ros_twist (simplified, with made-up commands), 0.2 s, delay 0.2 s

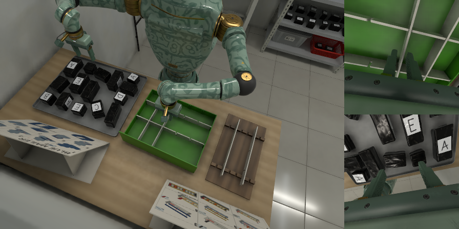R 422 -359 181, 0 0 -100, 0 -100 0, 70. L 513 113 56, -1 0 -100, -5 -100 0, 20. Base. Camera 937 265 880, -47 -15 -87, -37 93 4

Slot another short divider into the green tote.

right_twist: {linear: {x: 0.000, y: 0.000, z: 0.000}, angular: {x: 0.00, y: 0.00, z: 0.00}}
right_gripper: {position: 0.070}
left_twist: {linear: {x: 0.032, y: 0.218, z: 0.016}, angular: {x: 0.00, y: 0.00, z: 0.00}}
left_gripper: {position: 0.020}
cmd_vel: {linear: {x: 0.000, y: 0.000}, angular: {z: 0.00}}
